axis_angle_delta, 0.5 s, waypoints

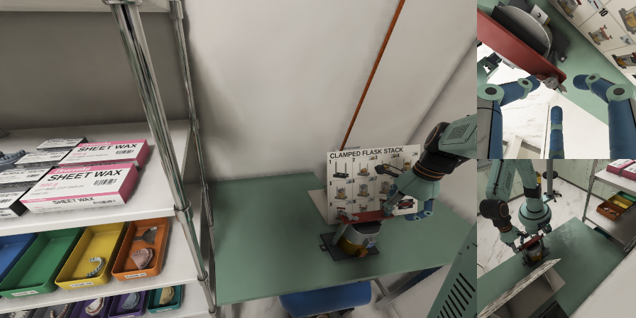R 330 -349 199, 0 0 -100, 14 -99 0, 50, tips 0 -32 146, 29 17 147, -29 17 147. Base. Camera 57 195 663, 79 -13 -60, -16 -99 0

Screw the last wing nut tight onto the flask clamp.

position: 0.4 0.4 0.0; rotation: 0.00 -0.01 -1.00 15.5; gripper: 5.4; thumb: 0.0 -0.7 0.2; index: 0.0 0.1 -0.1; middle: 0.0 0.0 0.0
base: 0.0 0.0 0.0
